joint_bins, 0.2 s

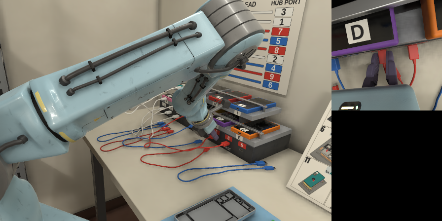R joints 51 64 52 103 76 -56 120, 654 -226 858, 52 -37 -77, -58 -81 0, 15. Torso joints 530. Base. Camera -95 -330 1213, 88 33 -34, 37 -93 3

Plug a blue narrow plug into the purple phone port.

129 125 128 136 125 126 136 30 128 128 128 128
